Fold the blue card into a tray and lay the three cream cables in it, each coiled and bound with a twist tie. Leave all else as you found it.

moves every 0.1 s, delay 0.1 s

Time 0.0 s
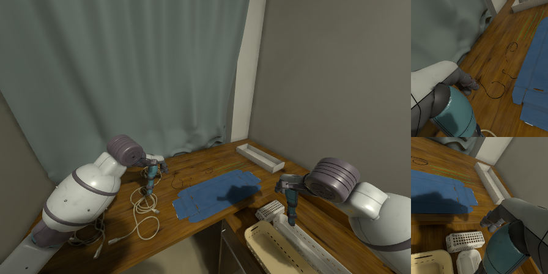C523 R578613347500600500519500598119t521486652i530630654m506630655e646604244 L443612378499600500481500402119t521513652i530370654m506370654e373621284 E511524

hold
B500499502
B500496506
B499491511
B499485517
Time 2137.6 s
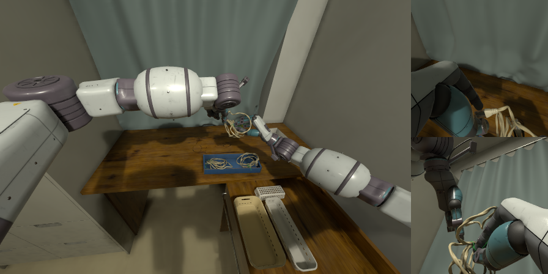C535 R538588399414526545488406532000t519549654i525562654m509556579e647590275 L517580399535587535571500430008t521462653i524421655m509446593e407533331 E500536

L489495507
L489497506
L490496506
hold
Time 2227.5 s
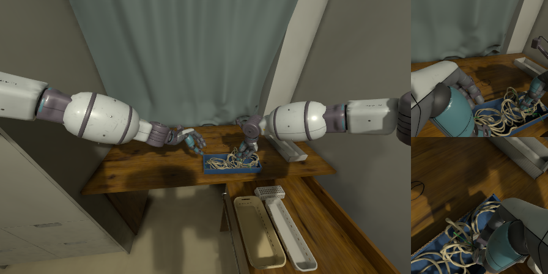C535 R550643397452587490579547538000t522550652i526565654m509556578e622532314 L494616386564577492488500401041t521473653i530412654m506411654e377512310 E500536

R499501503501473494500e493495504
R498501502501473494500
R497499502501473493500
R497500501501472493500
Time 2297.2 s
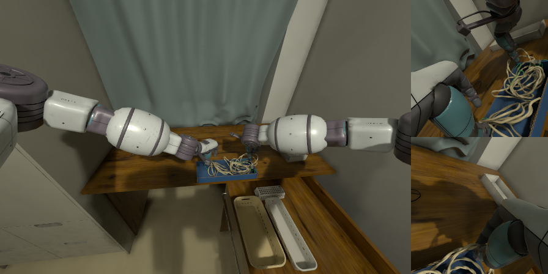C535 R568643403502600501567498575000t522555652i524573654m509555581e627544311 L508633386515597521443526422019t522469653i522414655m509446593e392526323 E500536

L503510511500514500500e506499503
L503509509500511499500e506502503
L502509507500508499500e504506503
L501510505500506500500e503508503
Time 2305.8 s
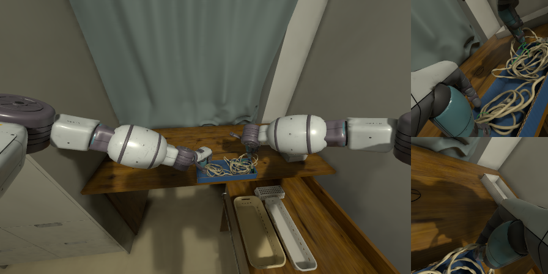C535 R568643404502600501567499575000t522555652i524573654m509555581e627544311 L501646387513597522452526416021t521471653i522413655m509445593e387542322 E500536

L500490500
L500490500e500489500
L500489500
L501489500
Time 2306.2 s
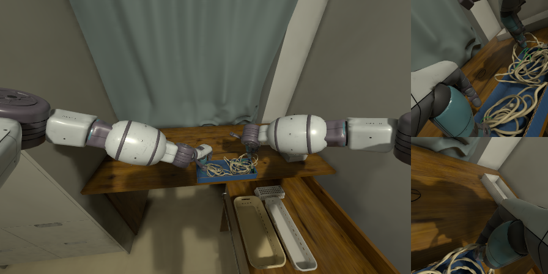C535 R568643403502600501567499575000t522555652i524573654m509555581e627544311 L501642387513597522452526416021t521471653i522413655m509445593e387538322 E500536

L500488500
L500489500
L500489500
L501489500
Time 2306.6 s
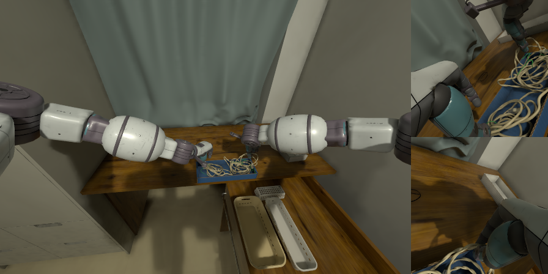C535 R568643403501600501567499575000t522555652i524573654m509555581e628544311 L501637387513597522452526416021t521471653i522413655m509445593e386534321 E500536

L501489500e501489499
L500490500e501489499
L500494500
L500498500
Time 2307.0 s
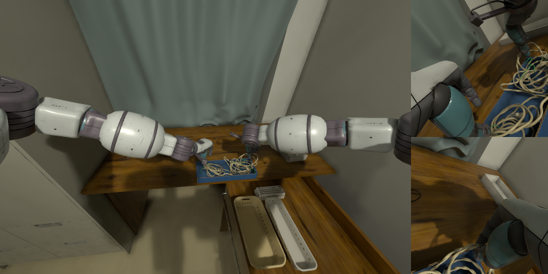C535 R568643403501600501567499575000t522555652i524573654m509555581e627544311 L501633387513597522452526416021t521471653i522413655m509445593e386530321 E500536

hold
hold
R500500501499498501500 L510502503497497497500t500498500i500502500
R501499501497497503500 L519503506495493493500t500495500i501505500
R502499501496496504500 L525505507493491492500t500495500i501505500e516512511
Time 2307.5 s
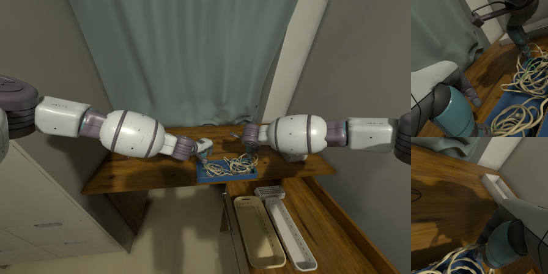C535 R568643404501600500566499575000t522555652i524573654m509555581e628544311 L503633387514597521454525415021t521471653i522414655m509445593e387530321 E500536

R502500502496496503500 L525505507493491492500t500495500i501505500e517511510
R500500502496496503500 L524504507493492491500t500499500i500501500e516512509
R500498502496496504500 L523504506493492491500t500496499i500504499m500500499
R500500500495496504500 L522506506493492491500t500499500i500501500m500500501
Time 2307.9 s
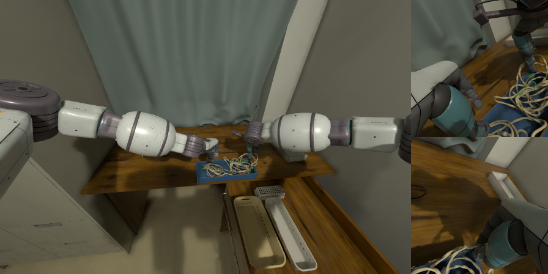C535 R568643404497600494561507579000t522555652i524573654m509555581e629544309 L513634390524596513468521408012t522465653i523419655m509445593e394535325 E500536

R501499501495496503500 L524504507493492491500t500499500i500502500m500501500
R501499501496496503500 L524504507493491492500t500496499i500505499m500500498e516514507
R501500501496496503500 L524506506493491492500t499500500i499500500m499500500e517514507
R501499501496496503500 L523505506494492492500i500499500m500500501e515515506
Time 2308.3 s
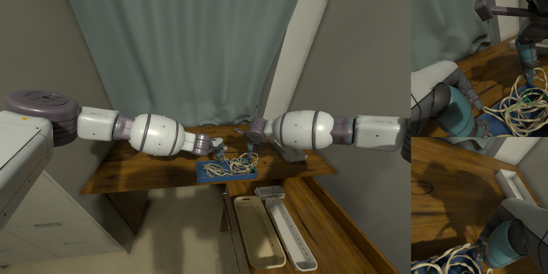C535 R568643404492599487556515581000t522555652i524573654m509555581e630544309 L524636392534594506482513403009t522463653i523422655m509446592e401542329 E500536

R501500501496496503500 L520506505494493492500t500501501e513516505
R500500501497497503500 L517506505495494493500
R500499501497498503500 L516506505496494494500
R500500500498498502500 L515507504497495496500
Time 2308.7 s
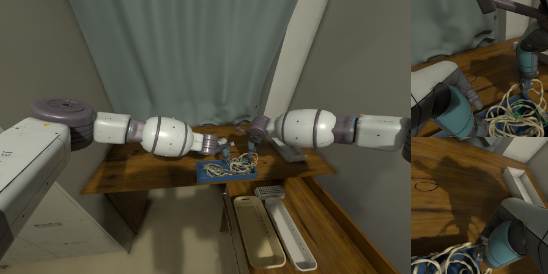C535 R568643404490598482551521583000t522555652i524573654m509555581e630544308 L532638394543590502492506400009t521463653i523421655m509446593e406548331 E500536

R500500500498498501500 L513508503497496496500
R500500500499498501500 L510508503498497497500
R500499501499499501500 L508509501498498498500
L506509501e507507502
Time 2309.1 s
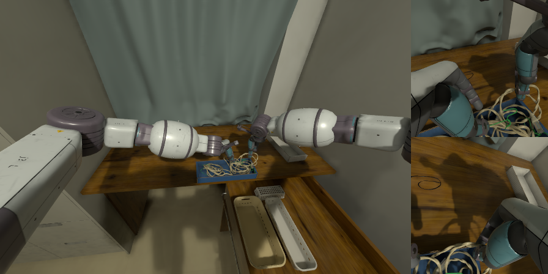C535 R568643404488597478548525584000t522555652i524573654m509555581e630544308 L538641396548587501499501400009t521463653i523421655m509446593e410553332 E500536

L504509501500499499500e505506501
L503510500e504507501
R500500500 L503510500
L503511500
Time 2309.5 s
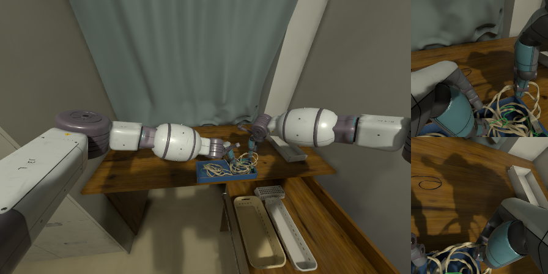C535 R568643404487597478548526584000t522555652i524573654m509555581e631544308 L540645396550587500501500400009t521463653i523421655m509446593e413556333 E500536

L503510501
L503510501
L503510500
L502507500
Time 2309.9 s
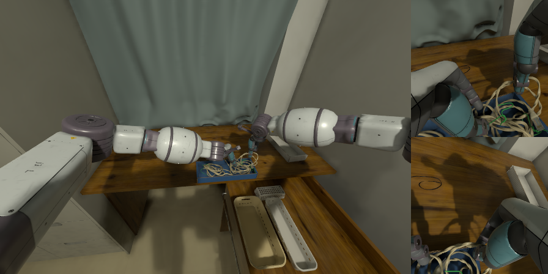C535 R568642404487597478548525584000t522555652i524573654m509555581e631544308 L542650396550587500501500400009t521463653i523421654m509446593e415560333 E500536

Li499498501
hold
Lt500497500
Lt500494500i500502500
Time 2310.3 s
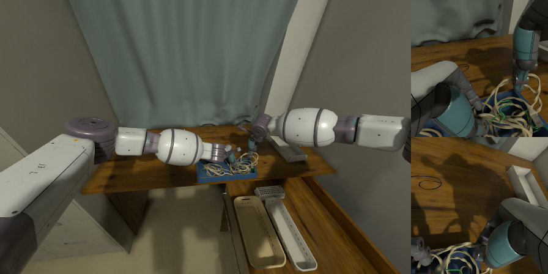C535 R568642404487597478548526584000t522555652i524573654m509555581e631544308 L543651396550587501501500400008t522463653i523422655m509446593e415561333 E500536

Li501504500
Lt500495500i501505500
Lt500494500i501505500
Li500505500
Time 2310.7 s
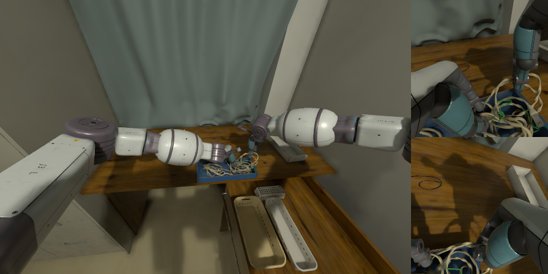C535 R568643404487597478548526584000t522555652i524573654m509555581e631544308 L542651396550587500501500400002t522458654i524425655m509446593e415561333 E500536

Lt499494499i500505500
L500500500t499494499i500505500
Lt500493499i501506500
Li501507499
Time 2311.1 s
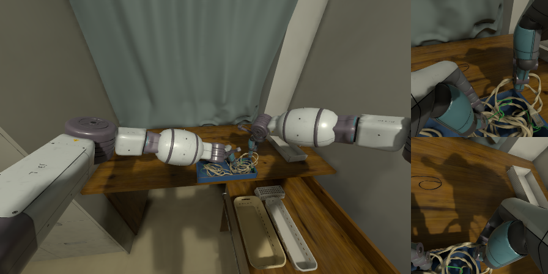C535 R568642404487597478548526584000t522555652i524573654m509555581e631544308 L542651396550587500501500400000t521454654i524429656m509446593e415561333 E500536

Lt500494499i501508498
Lt500496499i501506499
Lt501491497i502510497m500500498
Lt501487496i503515496m500501496
